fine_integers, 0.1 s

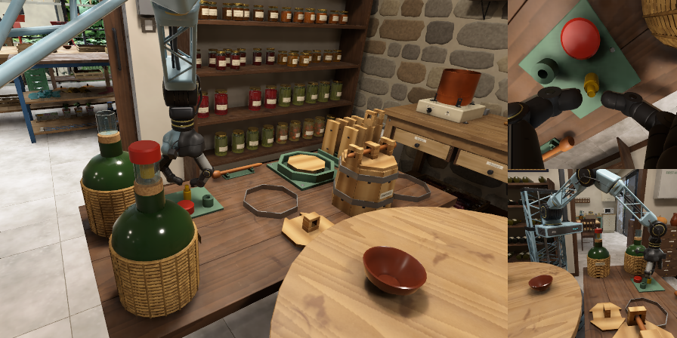R 842 188 59, 0 0 -100, -16 99 0, 22, tips 0 -24 157, 30 124 157, 0 21 160, -30 124 157. Base. Camera 129 -244 517, 86 27 -44, 32 -95 5
84173,18775,5878,-2518,31269,-3,2196,0,-2443,15728,3034,12445,15727,0,2083,15952,-3034,12446,15726,0,0,0

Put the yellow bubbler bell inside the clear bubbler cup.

84159,18752,5518,-2515,31254,-2,1502,0,-2043,15828,3034,12566,15687,0,1683,16052,-3034,12566,15687,6,0,-1
